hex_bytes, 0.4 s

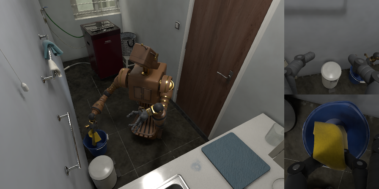R -581 1571 1100, -14 98 -14, -69 0 73, 1, tips 0 -12 144, 23 84 143, 0 6 148, -23 85 143. L -100 949 762, -92 34 -22, -23 0 97, 63, tips 0 41 145, 23 -103 129, 0 -39 146, -23 -102 129. Camera 1998, -1 67 74, 100 1 0

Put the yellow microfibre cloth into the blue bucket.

6DE7FCD257FE80180BFFF8008008008008008008008008008008008008007FF7FF80180080080A800800800800800800800800800800800800
